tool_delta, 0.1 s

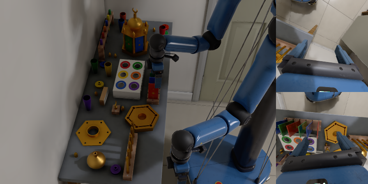R 84 1201 1206, 0 100 0, 16 0 -99, 94. L 148 1201 682, 0 100 0, 16 0 -99, 94. Base. Camera 1404, 0 73 68, 100 0 0

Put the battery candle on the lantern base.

R503485502500500500464 L500500500 B500500500
